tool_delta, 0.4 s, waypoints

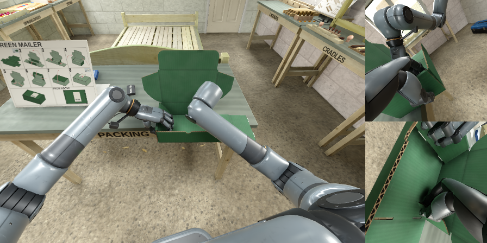R 101 499 470, 55 79 27, -79 38 49, 0, tips 17 36 124, 24 52 124, 6 48 121, -13 49 119. L -87 490 386, 25 97 0, -97 25 -1, 40, tips 17 -22 123, 26 -78 125, 6 -79 124, -16 -83 121. Base. Head -15 48. Camera 1304, 0 74 67, 100 0 0

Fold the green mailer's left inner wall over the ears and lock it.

R514501518509503495500t504532486i499484493m500498499r500500500 L501501501495500500479t501485497i499509499m500505500r500502500 B500500500
